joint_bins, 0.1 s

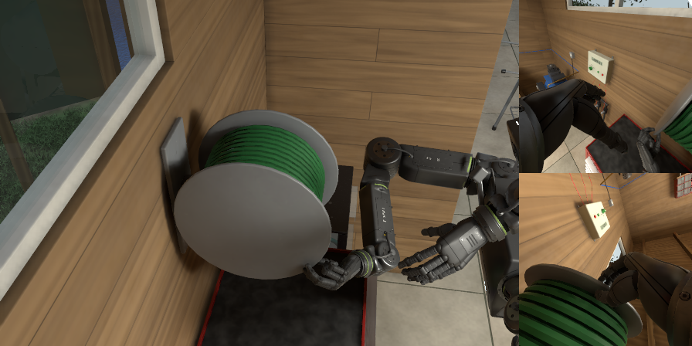R joints 94 11 -106 109 -33 -66 12, 530 146 1378, 89 3 45, -3 100 -1, 10, tips 13 27 104, 20 51 105, 5 50 105, -8 33 56, -18 33 50. L joints 32 139 30 129 114 -77 130, 333 237 1564, 67 -30 -68, -40 -91 0, 81, tips 13 10 103, 18 -89 104, 3 -89 105, -11 -90 102, -24 -88 86. Torso joints 920. Camera 462 915 2278, 17 -75 -64, -98 -19 -4

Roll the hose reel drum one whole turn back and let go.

126 129 130 127 127 130 127 13 128 128 128 128 127 128 128 128 128 128 128 128 128 128 128 128 128 128 128 128 128 128 255 128 128 128 128 128 128 128 128 128 128 128 128 128 128 128 128
